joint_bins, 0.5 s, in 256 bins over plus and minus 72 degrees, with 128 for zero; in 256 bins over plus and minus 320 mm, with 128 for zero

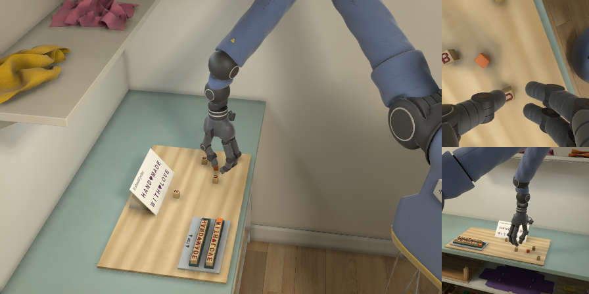R joints 0 127 -39 121 -40 17 -2, 405 -703 880, -2 6 -100, -45 89 6, 22, tips 0 -23 177, 15 22 178, -15 21 178. Torso joints 621. Base. Camera 1017 576 1920, -36 -74 -57, -90 43 1

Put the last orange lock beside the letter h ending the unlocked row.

135 124 115 119 131 129 144 37 128 128 128 128 128 128 128 128 128 128 128 128 128
